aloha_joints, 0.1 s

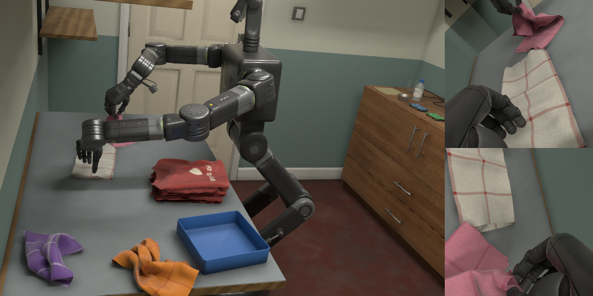R joints 86 22 -85 101 52 -87 39, 506 -50 108, 4 -39 -92, 85 50 -17, 0, tips 16 42 122, 21 57 125, 4 57 124, -12 54 122, -28 55 110. L joints 78 38 -77 40 127 -79 -90, 590 282 47, 1 -18 -98, -10 98 -18, 36, tips 15 -21 124, 21 -73 125, 4 -72 125, -13 -72 122, -28 -75 109. Torso joints 274. Base. Camera 586 1742 784, -26 -88 -40, -96 23 13
[1.356, 0.656, -1.352, 0.697, 2.225, -1.386, -1.575, 0.38, 0.015, -0.021, 0.124, 0.021, -0.073, 0.125, 0.004, -0.072, 0.125, -0.013, -0.072, 0.122, -0.028, -0.075, 0.109, 1.506, 0.391, -1.491, 1.769, 0.899, -1.523, 0.689, 0.00, 0.016, 0.042, 0.122, 0.021, 0.057, 0.125, 0.004, 0.057, 0.124, -0.012, 0.054, 0.122, -0.028, 0.055, 0.110, 0.274, 0.000, 0.000, 0.000]

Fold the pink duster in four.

[1.356, 0.657, -1.352, 0.698, 2.225, -1.386, -1.574, 0.38, 0.015, -0.021, 0.124, 0.022, -0.073, 0.126, 0.004, -0.073, 0.125, -0.013, -0.072, 0.122, -0.028, -0.075, 0.109, 1.509, 0.389, -1.496, 1.767, 0.895, -1.530, 0.689, 0.00, 0.016, 0.048, 0.120, 0.020, 0.051, 0.123, 0.004, 0.054, 0.123, -0.012, 0.054, 0.122, -0.028, 0.056, 0.110, 0.274, 0.000, 0.000, 0.000]
